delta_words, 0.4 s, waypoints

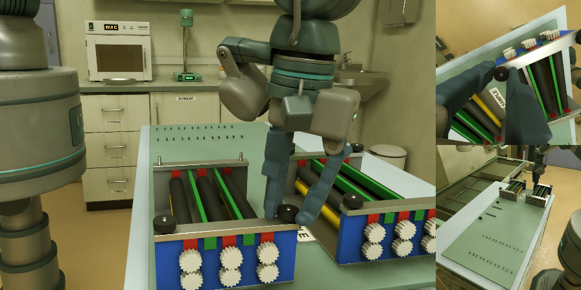R 75 184 369, -9 100 5, -86 -10 50, 24. Base. Camera 296, 0 28 96, 100 -1 0

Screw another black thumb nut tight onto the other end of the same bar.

R right 10 away 6 tipaway 1 cw 54 close 24 B501499500
